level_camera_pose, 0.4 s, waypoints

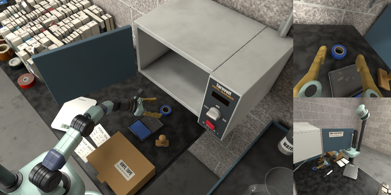R 13 989 684, 86 46 21, 24 -1 -97, 83. Camera 1795, -3 80 60, 100 3 0
R503747421586546521524499403083

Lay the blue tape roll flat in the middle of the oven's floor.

R515759425577544547552500415083
